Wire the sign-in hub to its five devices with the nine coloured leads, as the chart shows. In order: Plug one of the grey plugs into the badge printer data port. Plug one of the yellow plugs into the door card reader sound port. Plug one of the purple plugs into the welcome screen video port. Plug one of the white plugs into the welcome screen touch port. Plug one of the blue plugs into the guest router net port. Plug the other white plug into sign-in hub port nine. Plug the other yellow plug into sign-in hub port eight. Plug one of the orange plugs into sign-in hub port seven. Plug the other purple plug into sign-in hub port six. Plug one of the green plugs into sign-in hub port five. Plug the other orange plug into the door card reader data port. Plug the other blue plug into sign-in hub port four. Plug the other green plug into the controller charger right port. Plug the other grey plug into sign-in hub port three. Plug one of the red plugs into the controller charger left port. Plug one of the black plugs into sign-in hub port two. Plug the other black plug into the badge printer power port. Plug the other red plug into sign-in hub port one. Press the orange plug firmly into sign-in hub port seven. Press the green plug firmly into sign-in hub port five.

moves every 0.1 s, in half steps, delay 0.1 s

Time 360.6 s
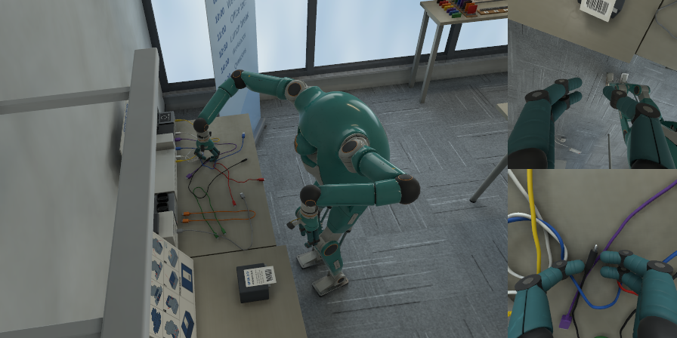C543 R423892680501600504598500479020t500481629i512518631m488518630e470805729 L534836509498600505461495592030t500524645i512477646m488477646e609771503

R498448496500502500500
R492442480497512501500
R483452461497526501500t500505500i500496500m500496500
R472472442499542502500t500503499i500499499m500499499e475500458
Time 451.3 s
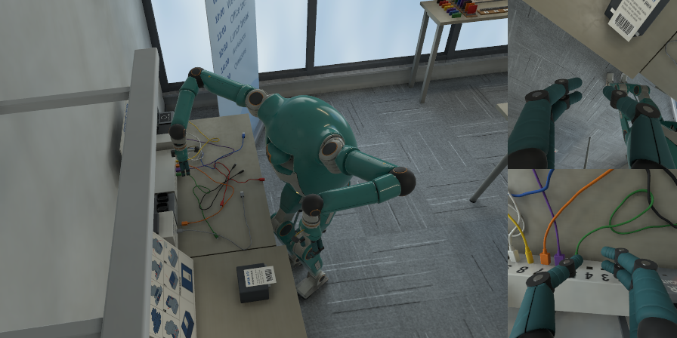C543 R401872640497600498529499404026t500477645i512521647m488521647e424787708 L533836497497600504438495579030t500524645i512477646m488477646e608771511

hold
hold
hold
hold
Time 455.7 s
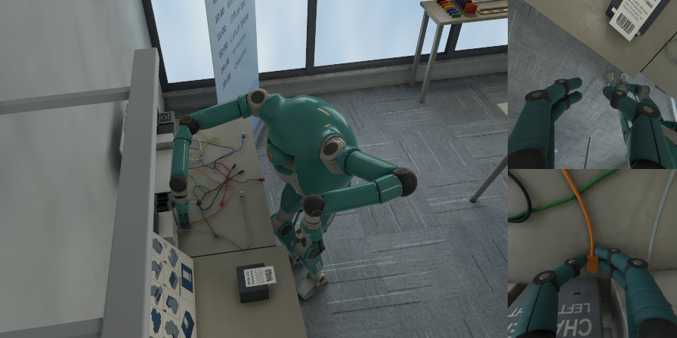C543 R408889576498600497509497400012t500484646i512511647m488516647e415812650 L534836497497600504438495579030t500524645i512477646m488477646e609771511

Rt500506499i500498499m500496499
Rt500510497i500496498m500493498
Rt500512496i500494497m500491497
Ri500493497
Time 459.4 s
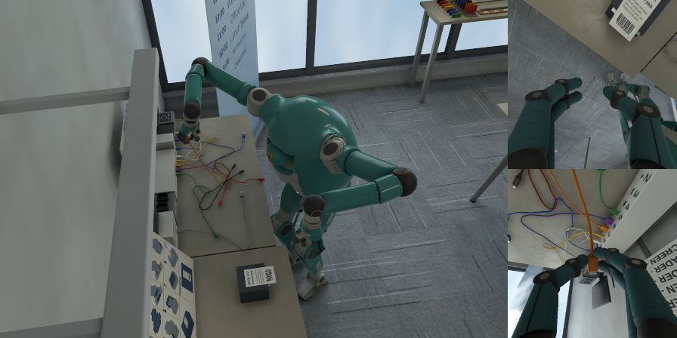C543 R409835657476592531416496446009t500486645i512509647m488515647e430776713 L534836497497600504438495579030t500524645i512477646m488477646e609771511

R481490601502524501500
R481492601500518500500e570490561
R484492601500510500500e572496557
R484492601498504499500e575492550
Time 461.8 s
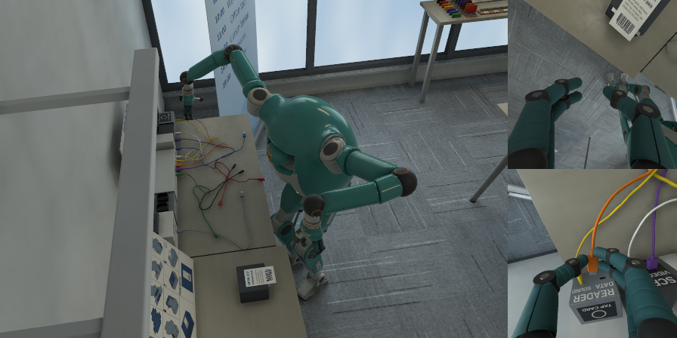C543 R394875747492599494501494400009t500486645i512509647m488515647e462779740 L534836497497600504438495579030t500524645i512477646m488477646e609771511

R464526485500484500500e437498461
R477512494500492500500
R488504499500496500500
hold
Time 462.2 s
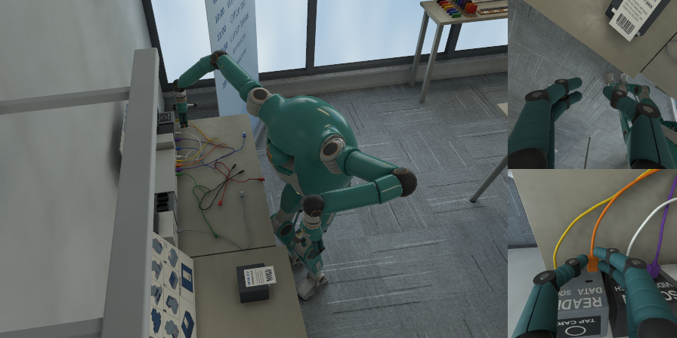C543 R386882744495600493516494401009t500486645i512509646m488515647e448780732 L534836497497600504438495579030t500524645i512477646m488477646e609771511

hold
hold
hold
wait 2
R495500511498500492500
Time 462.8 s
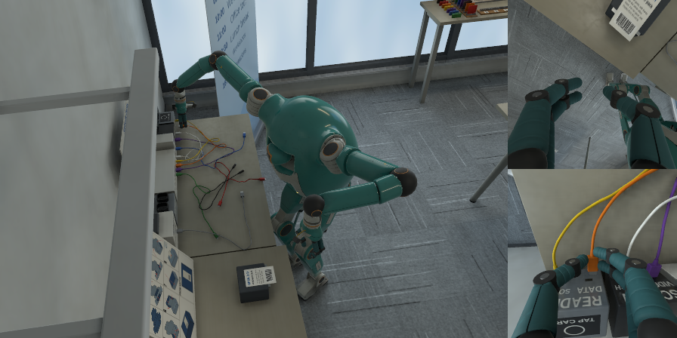C543 R385882743494600493517494402009t500486645i512509647m488515647e447780732 L534836497497600504438495579030t500524645i512477646m488477646e609771511

R484502513495496487500
R482504505
R493504500
hold
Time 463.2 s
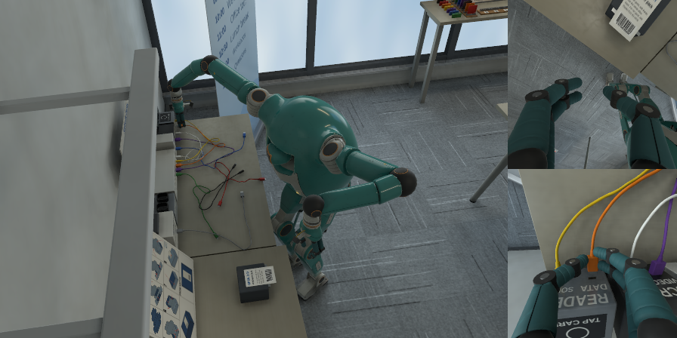C543 R383883745501600490518490402009t500486645i512509646m488515647e438781725 L534836497497600504438495579030t500524645i512477646m488477646e609771511

R502500501500500500500
hold
hold
hold
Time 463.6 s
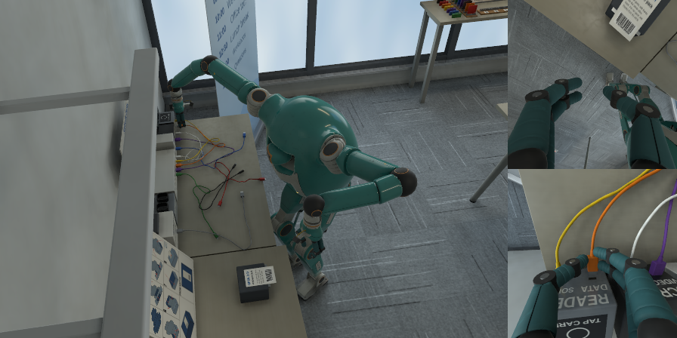C543 R383883745501600490518490402009t500486645i512509646m488515647e438781724 L534836497497600504438495579030t500524645i512477646m488477646e609771511

hold
R493498500t500512495i500492496m500490496
R487498501t500514493i500489495m500488495
R488500499t500515493m500487495
R493504500
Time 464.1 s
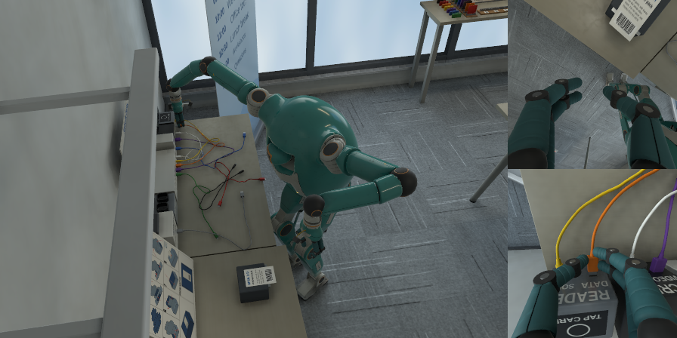C543 R381882745501600490518490402008t500487645i512508646m488515647e437782723 L534836497497600504438495579030t500524645i512477646m488477646e609771511

R493504500
R491504499
R490500498
R491498499
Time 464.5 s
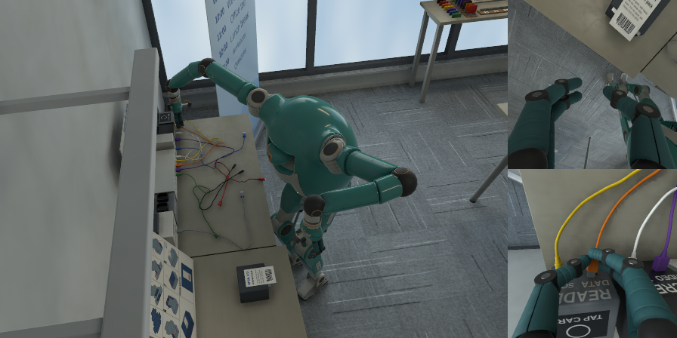C543 R380883745501600490518490402002t500490644i512501643m488516647e435783722 L534836497497600504438495579030t500524645i512477646m488477646e609771511

R490496498t500510496i500498499m500484494
R488496496499500502500
R482496495
R477496494
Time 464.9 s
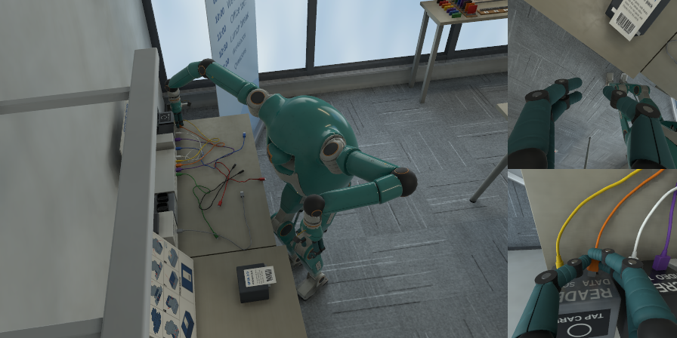C543 R380883746502600490518490402002t500490644i512502644m488516647e435784722 L534836497497600504439495579030t500524645i512477646m488477646e609771511

R473496493i500495498
R471496492
R471496492t500511495i500492496m500486495
hold
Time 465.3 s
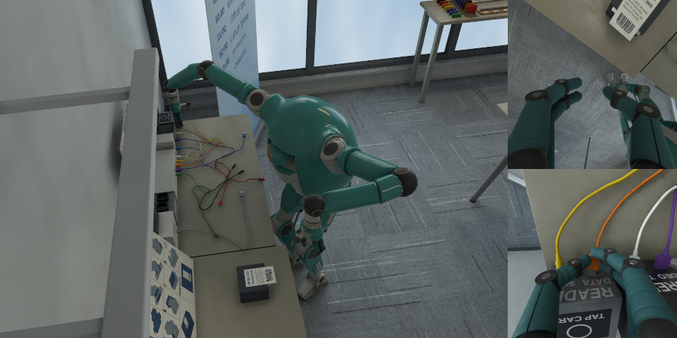C543 R380884745504599490518490402004t500490644i512506646m488516647e434786721 L535836497497600504439495579030t500524645i512477646m488477646e609771511

hold
hold
hold
R491492496
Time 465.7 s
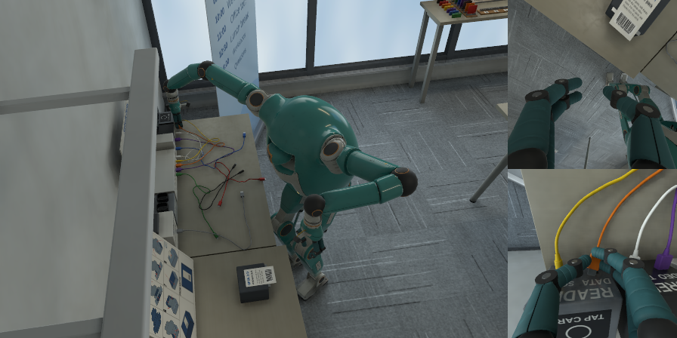C543 R379884745504599490518490402004t500490644i512507647m488516647e433787721 L535836497496600504439495579030t500524645i512477646m488477646e609771511

R504492498
R517494500
R525498503
R519500504t500507497i500497498m500489496
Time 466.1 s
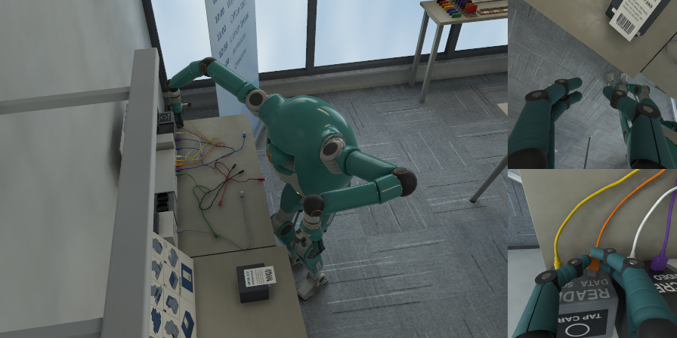C543 R381883745501599490518490402004t500490644i512505645m488516647e437783724 L534836497497600504438495579030t500524645i512477646m488477646e609771511

hold
hold
hold
hold
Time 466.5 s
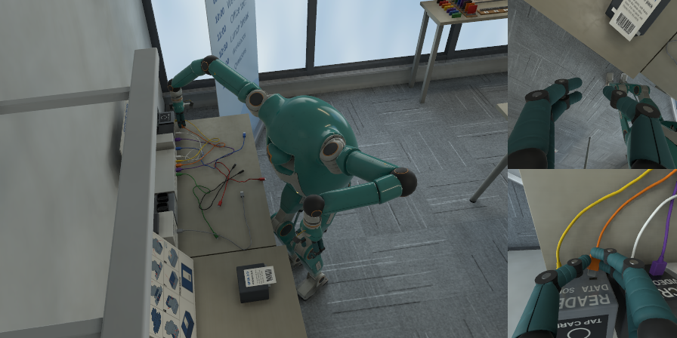C543 R383883745501599490518490402004t500490644i512506645m488516647e438782725 L534836497497600504438495579030t500524645i512477646m488477646e609771511

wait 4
R503500499
hold
Ri500498499m500488496
hold
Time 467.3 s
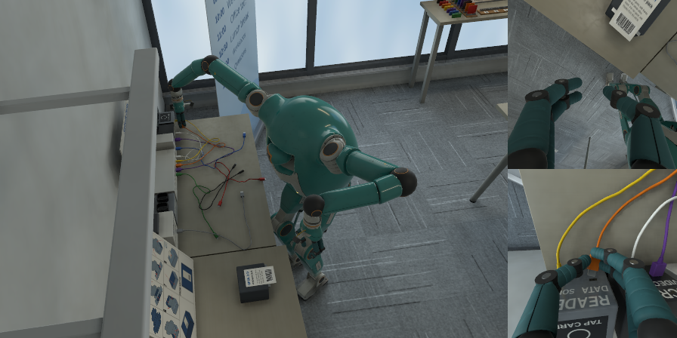C543 R384883745501599490518490402004t500490644i512506645m488516647e439782725 L534836497497600504438495579030t500524645i512477646m488477646e609771511

hold
R504508501505498493500
R510514502511496488500t500506498m500491497
R513516502512494486500t500502499i500499500m500497499
R512514501511494488500t500499500i500501500m500501500
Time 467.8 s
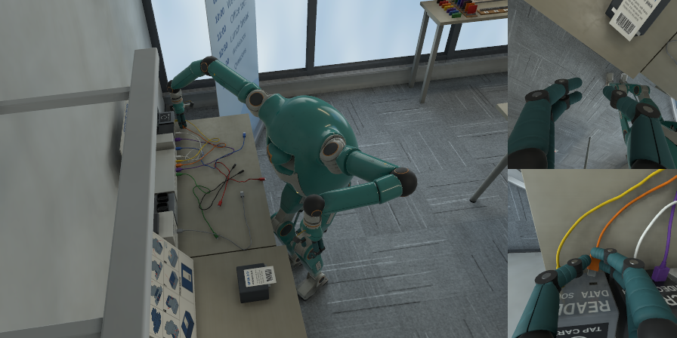C543 R385885746506600494519493402004t500489644i512506645m488516647e437783724 L534836497497600504438495579030t500524645i512477646m488477646e609771511

R507512500t500498500i500502500m500502500
R502508501t500497500i500504500m500503500
Rt500496500i500505500m500504500
R500502500t500492500i500512500m500505499
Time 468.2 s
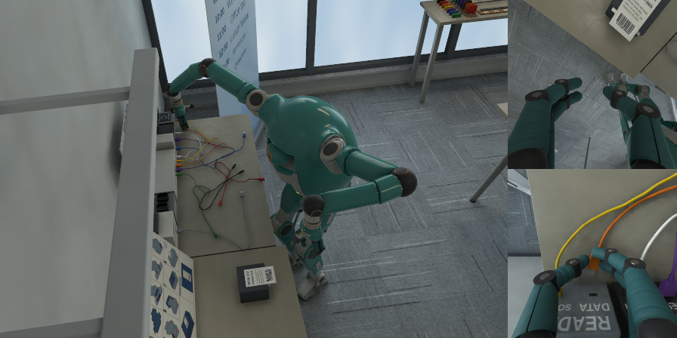C543 R387887746511599499521496402009t500487644i512507645m488519648e435784723 L534836497497600504438495579030t500524645i512477646m488477646e609771511

Rt500493501i500511501m500502499
R500498500501502503500t500495501i500509501m500500499
R504492501501516513500m500499500
R507488500498526523500
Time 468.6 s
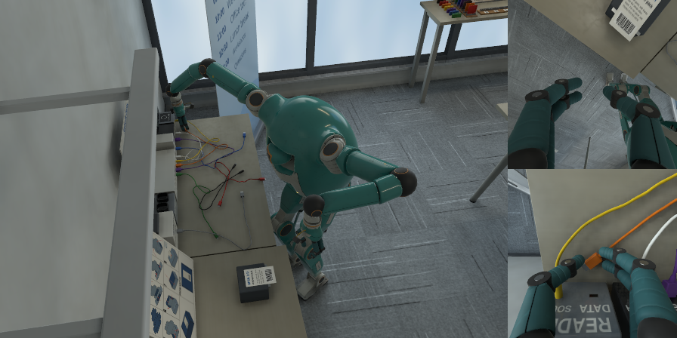C543 R387887746510599499521497402024t500479645i512519646m488522647e436784723 L534836497497600504438495579030t500524645i512477646m488477646e609771511

R506490499499520519500t500499500
hold
hold
hold
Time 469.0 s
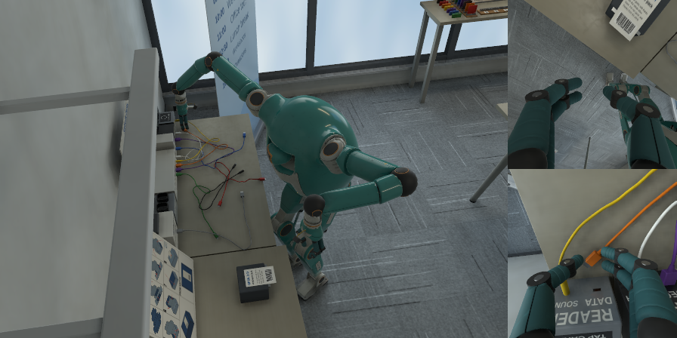C543 R387885746498600498508498400025t500478645i512520646m488521647e443779728 L534836497497600504438495579030t500524645i512477646m488477646e609771511

hold
hold
R498500499497512501500
R497500498494526501500
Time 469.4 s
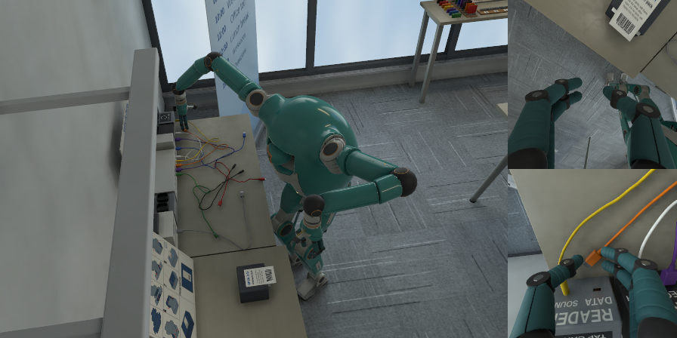C543 R387886746498600498508498400026t500478645i512520646m488521647e442779728 L534836497497600504438495579030t500524645i512477646m488477646e609771511

R497500498493536500500
R495500497493542500500
R495502497493540503500
R497502498495532504500
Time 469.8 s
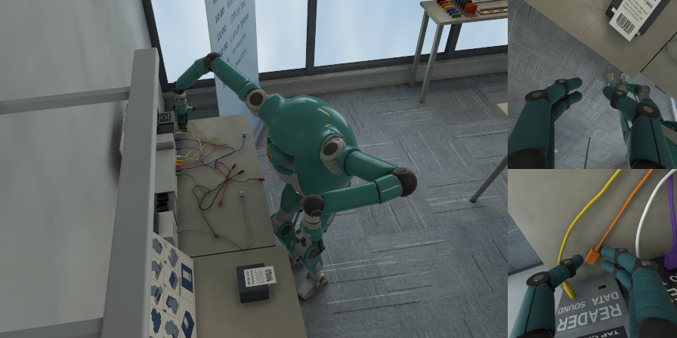C543 R386886745497600493483493402026t500478645i512520646m488521647e442780727 L534836497497600504438495579030t500524645i512477646m488477646e609771511

R498508499497518501500
R498516499
R500520500
R502518501500498500500
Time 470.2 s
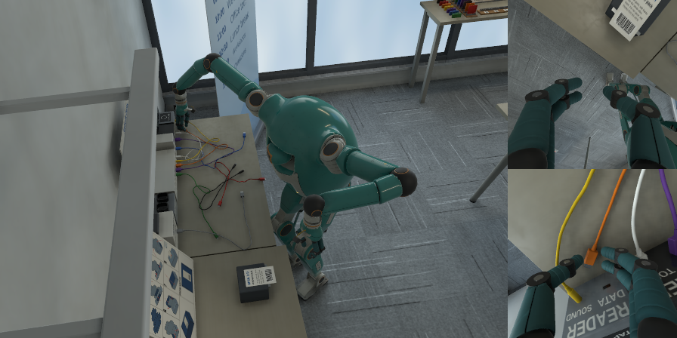C543 R386888745495599491468490406026t500478645i512520646m488521647e441780727 L534836497497600504438495579030t500524645i512477646m488477646e609771511

R501510506503492499500
R502504508508486498500
R500504510509484497500
R500504510509486497500
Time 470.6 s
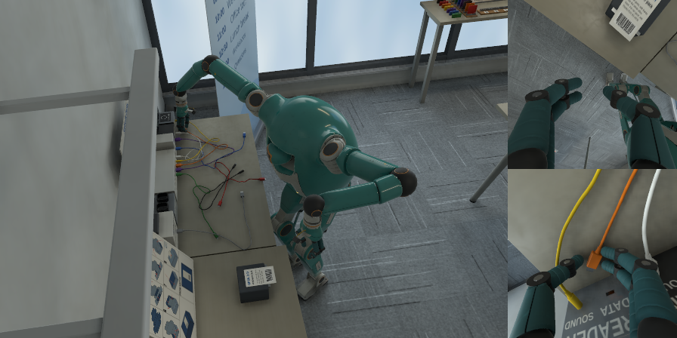C543 R386890746496600494473493404025t500479645i512521646m488521647e439782726 L534836497497600504438495579030t500524645i512477646m488477646e609771511

R499506504506490499500
R498508499t500498501
Rt500497501
R499506497500500500500
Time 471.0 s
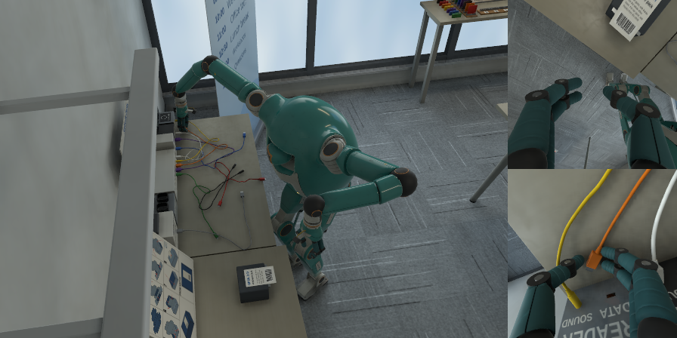C543 R386890747497600498480497402024t500480645i512521646m488521647e439782725 L534836497497600504438495579030t500524645i512477646m488477646e609771511

hold
Rt500496502
hold
hold
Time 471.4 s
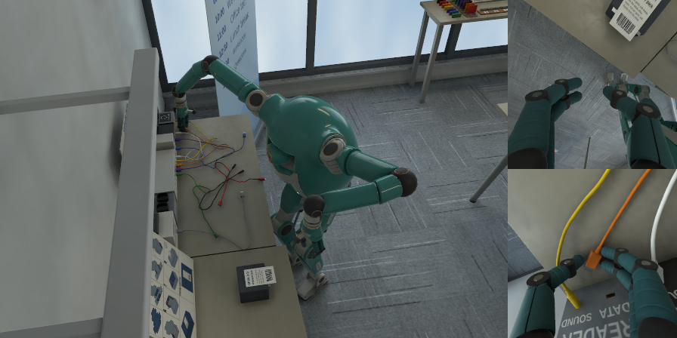C543 R386890747497600498480498402024t500479645i512521646m488521647e439782726 L534836497497600504438495579030t500524645i512477646m488477646e609771511

R501504498500516500500t500498501m500499500
R503500495500532500500
R505500493498540499500t500498501
R505500493500538500500
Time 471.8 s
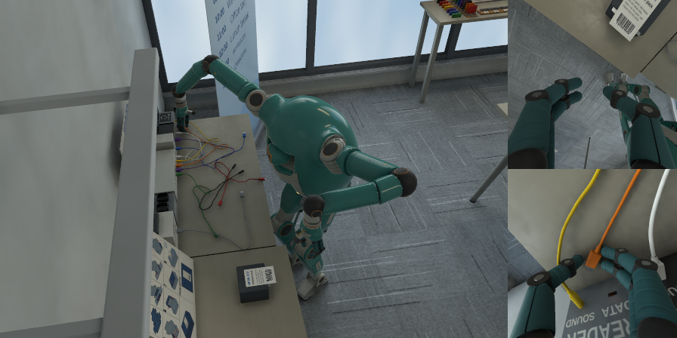C543 R386890746497600499469498405025t500478646i512521646m488520647e440781726 L534836497497600504438495579030t500524645i512477646m488477646e609771511

R503504495500522500500
R501506498500508500500t500505500i500496500m500496500
Rt500506499m500495500
Rt500506500i500495500m500495500
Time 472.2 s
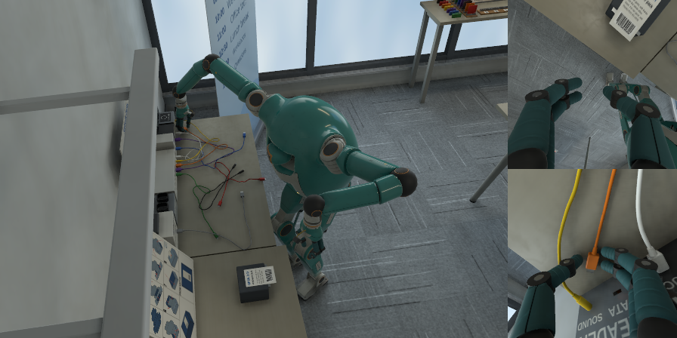C543 R387890746497600499452498412025t500478646i512520646m488519647e440781726 L534836497497600504438495579030t500524645i512477646m488477646e609771511

Rt500506500i500495500m500495500
Rt500505500i500495500m500495500
Rt500506500i500495500m500495500
Rt500501500i500495500m500499500
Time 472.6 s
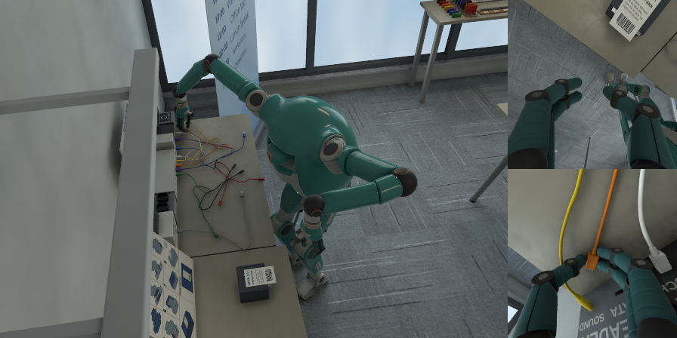C543 R387890746497600500452498412013t500483646i512514647m488513647e440781726 L534836497497600504438495579030t500524645i512477646m488477646e609771511

Rt500503499i500499500m500498499
Rt500507497i500497498m500495498
Rt500511496i500495497m500493497
Rt500512495i500493497m500492497
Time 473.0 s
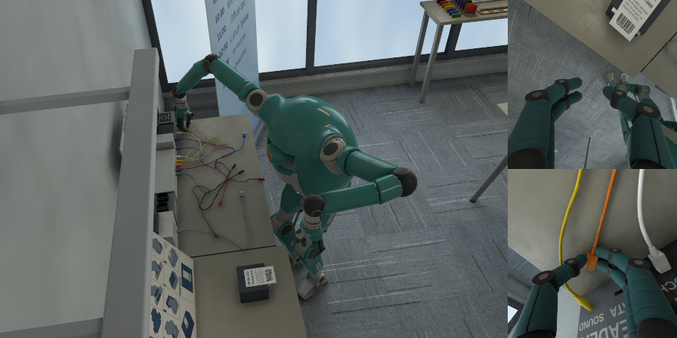C543 R387890746497600500452498412012t500484646i512513647m488512647e440781726 L534836497497600504438495579030t500524645i512477646m488477646e609771511

Rt500511496
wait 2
R499502497
R499490497
R498474499
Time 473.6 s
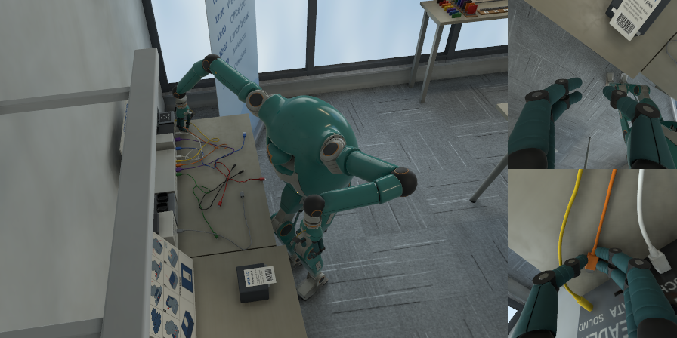C543 R387890746497600499452498412010t500485645i512512646m488512647e440781726 L534836497497600504438495579030t500524645i512477646m488477646e609771511

R500466500
R500468500
R500480500
hold
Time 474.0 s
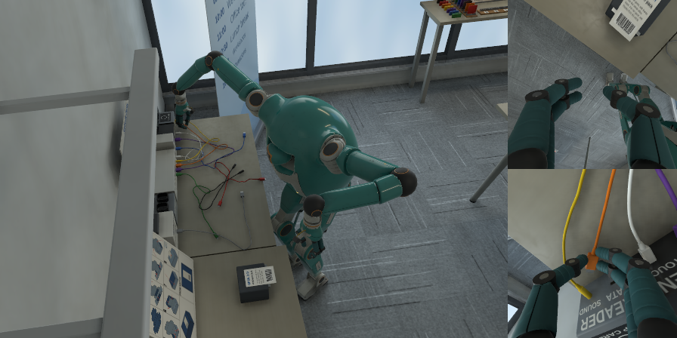C543 R387884746497600499452498412010t500485645i512512646m488513647e444778728 L534836497497600504438495579030t500524645i512477646m488477646e609771511

hold
hold
hold
R500500500500480500500
R500498500499456502500
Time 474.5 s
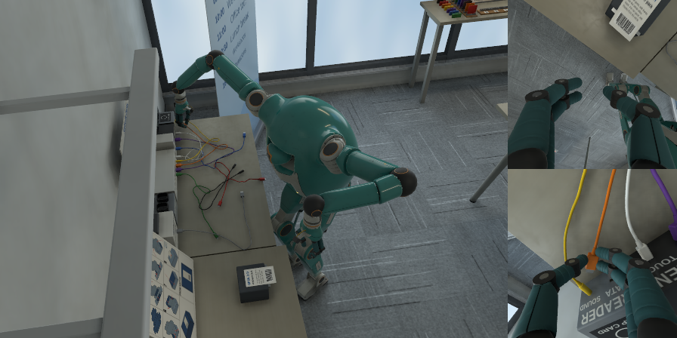C543 R387883746497600499452498412010t500485645i512512646m488513647e444777729 L534836497497600504438495579030t500524645i512477646m488477646e609771511

R503498499496438502500
R504498501496426502500
R502498501498426503500
R500498500499432502500
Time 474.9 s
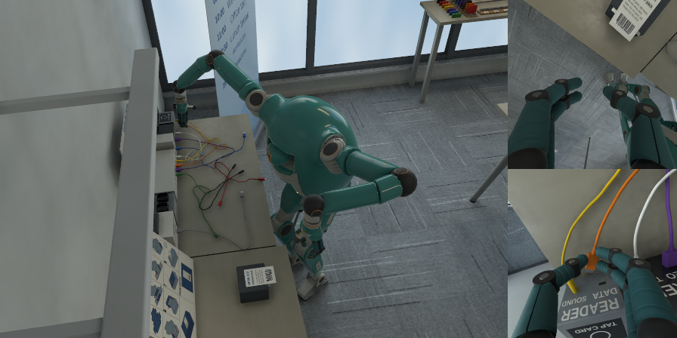C543 R387883745496600497493496400010t500485645i512513646m488513647e445777729 L534836497497600504438495579030t500524645i512477646m488477646e609771511

R496496499497452501500
R491496496497472501500
R481502496500486500500
R472508495
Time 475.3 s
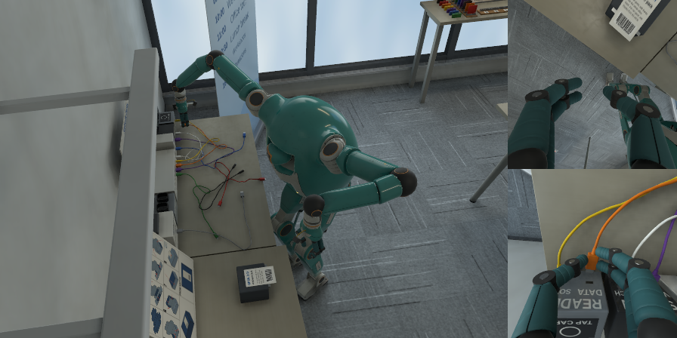C543 R386882745497600495531496405010t500485645i512513646m488513647e444778729 L534836497497600504438495579030t500524645i512477646m488477646e609771511

R481506496
hold
R500500500
hold
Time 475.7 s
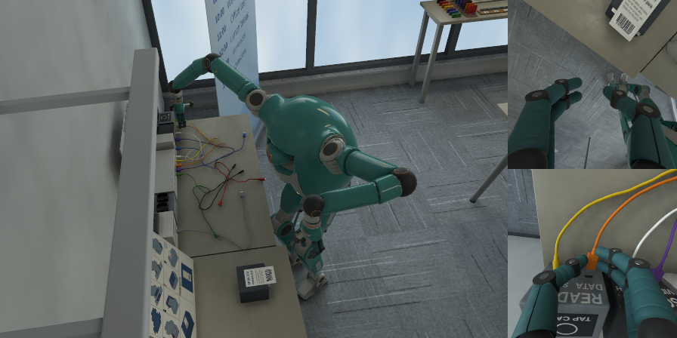C543 R382883745497600495533496406010t500485645i512513646m488513647e441780727 L534836497497600504438495579030t500524645i512477646m488477646e609771511

hold
hold
hold
R496500499
R491502499
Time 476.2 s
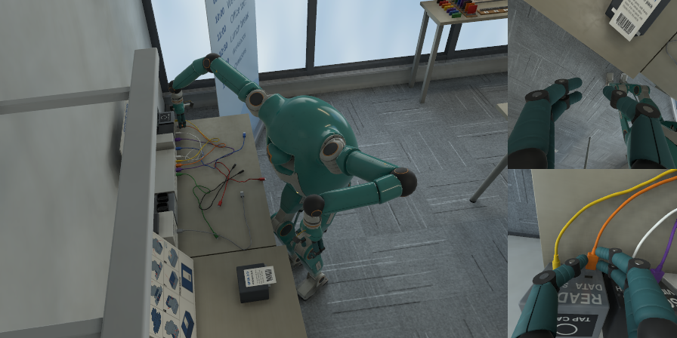C543 R382883744497600495533496406010t500485645i512513646m488513647e441780727 L534836497497600504438495579030t500524645i512477646m488477646e609771511

R494502498498500499500
hold
hold
hold
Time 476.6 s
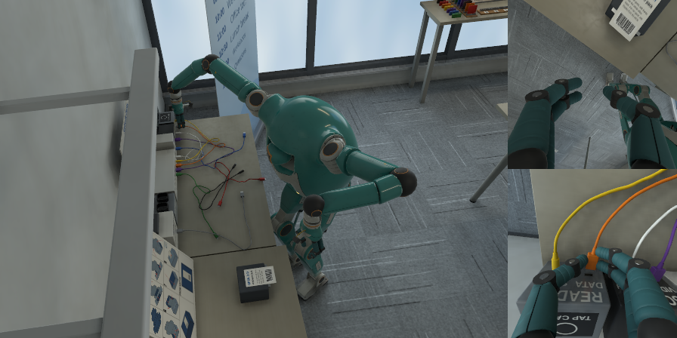C543 R381884744497600494533495406010t500485645i512513646m488513647e439781726 L534836497497600504438495579030t500524645i512477646m488477646e609771511

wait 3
R499498502
R499494502
R497496501
hold
R497500501
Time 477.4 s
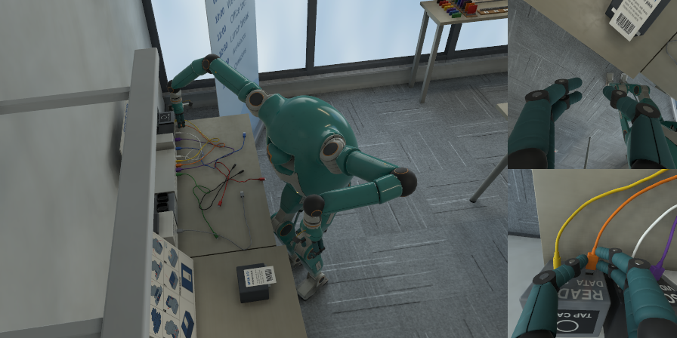C543 R381883744497600494532495406010t500485645i512513646m488513647e440781726 L534836497497600504438495579030t500524645i512477646m488477646e609771511

R497500501
R496502499
R496502499
hold
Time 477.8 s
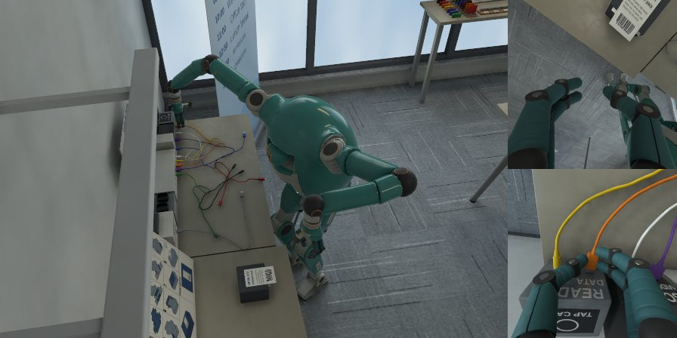C543 R380883744497600494533495406010t500485645i512513646m488513647e439781725 L534836497497600504438495579030t500524645i512477646m488477646e609771511

R496500499
hold
hold
hold
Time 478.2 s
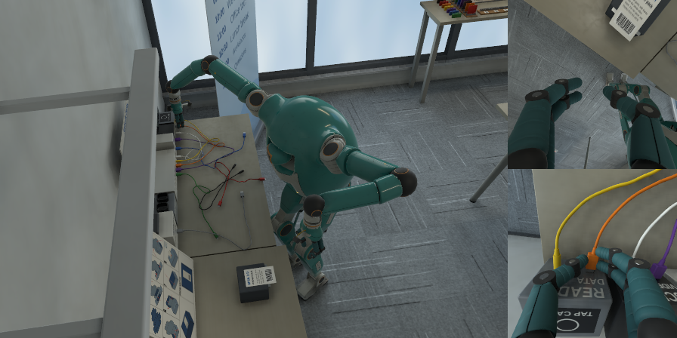C543 R380883744498600494533495406010t500485645i512513646m488513647e438782725 L534836497497600504438495579030t500524645i512477646m488477646e609771511

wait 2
R496500499t500514494i500490496m500488495
R494498498499500497500t500515494i500489496
R491498499
R490498498m500487495
R487498498
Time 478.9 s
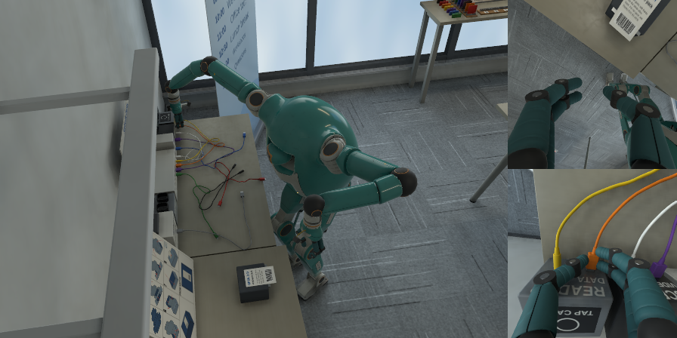C543 R379883744500600494532495406009t500486645i512513646m488513647e437783724 L534836497497600504438495579030t500524645i512477646m488477646e609771511

R482498497
R478500497
R476500496
hold
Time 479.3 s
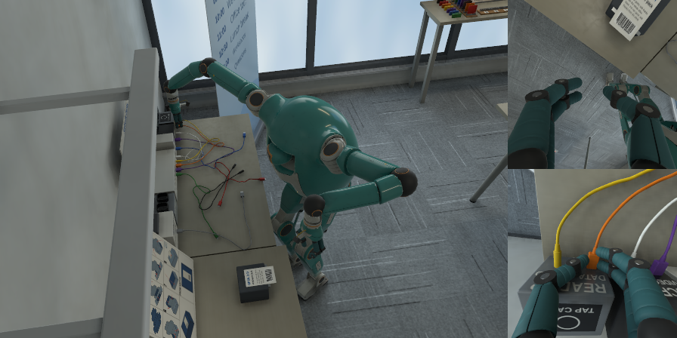C543 R378883744500600494532494406009t500487645i512513647m488514647e436784723 L535836497497600504439495579030t500524645i512477646m488477646e609771511

hold
hold
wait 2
R492500497t500512495i500490496m500488495
R498498499t500504497i500496498m500495497
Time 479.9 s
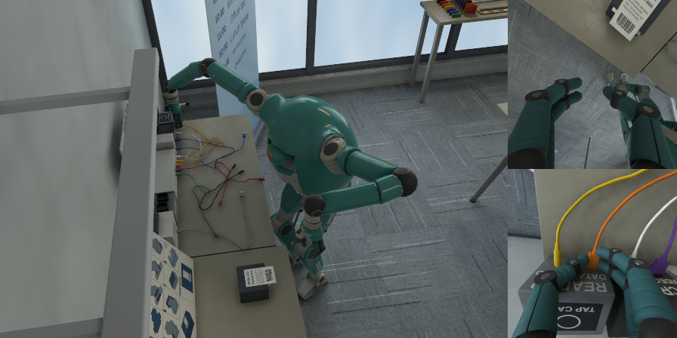C543 R378883744500600494532495405009t500487645i512513647m488514647e436784723 L535836497497600504438495579030t500524645i512477646m488477646e609771511

R500498500t500496500i500504500m500503499
Rt500493500i500506500m500506499
Rt500493501i500507501m500506500
R500498500t500494500i500506500m500504500
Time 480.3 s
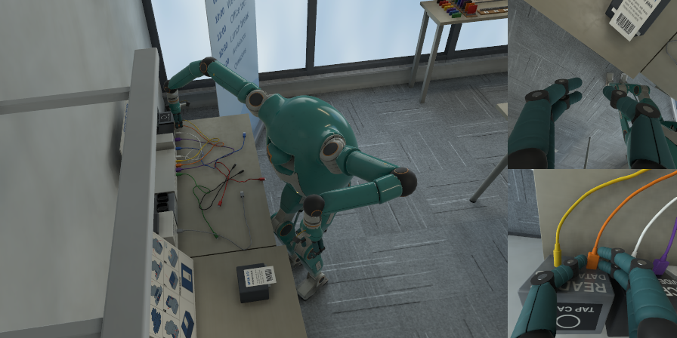C543 R378883744499600494532495405018t500482645i512517646m488517646e437783724 L534836497497600504438495579030t500524645i512477646m488477646e609771511

R503492499t500496500i500502500m500501500
R506484499t500495500i500501500m500501500
R521472495500502500500m500501500
R537464485501508498500t500500501
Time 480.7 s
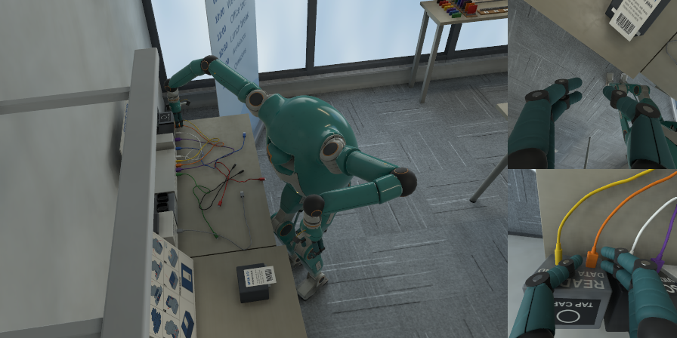C543 R379880744499600494532495405027t500476645i512521647m488520647e438782725 L534836497497600504438495579030t500524645i512477646m488477646e609771511

R558462462503520499500t500502500
R572464438504532501500e578442535
R571470423506540502500
R568478413506542502500t500501500
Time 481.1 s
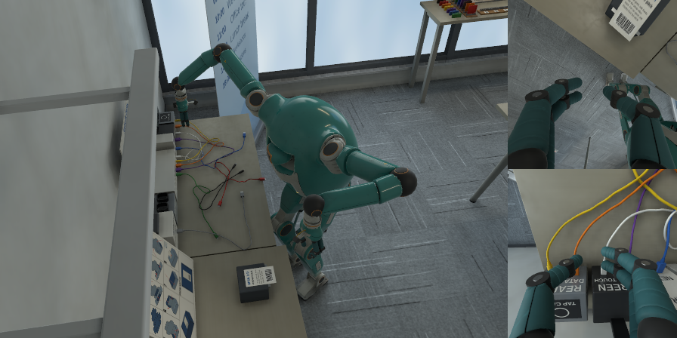C543 R392872734497600496515497401027t500477646i512521647m488521647e453771732 L534836497497600504438495579030t500524645i512477646m488477646e609771511

R562486404504544501500
R557492401503548499500
R551498399501550498500
R547502397501550498500
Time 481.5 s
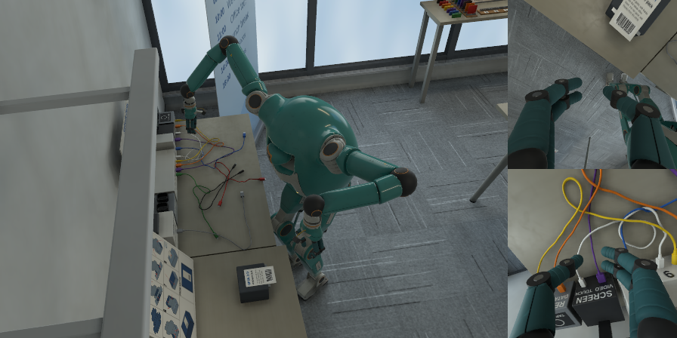C543 R405869713496600500481499402026t500478646i512521647m488521647e461762732 L534836497497600504438495579030t500524645i512477646m488477646e609771511

R546504395502552501500
R544504399502550501500e476512493
R541504402502548501500e469524496
R538504407502546501500
